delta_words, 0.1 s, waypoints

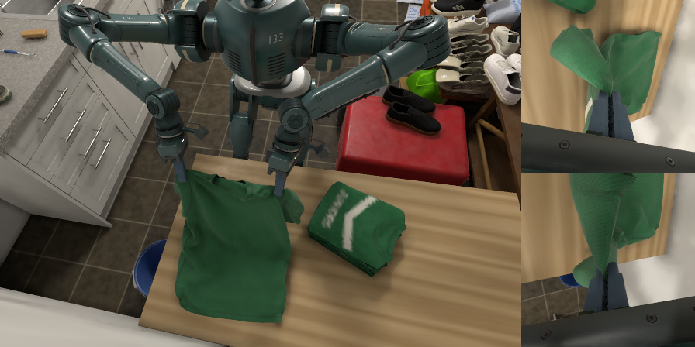R -270 712 396, 2 88 -48, 5 -48 -88, 3. L -8 710 345, -18 88 -45, -34 -48 -81, 3. Base. Camera 1738, -7 87 48, 100 8 0

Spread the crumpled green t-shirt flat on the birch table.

R right 2 down 6 away 10 tipaway 1 open 3 L right 2 down 6 away 10 tipaway 1 close 1 B500500500
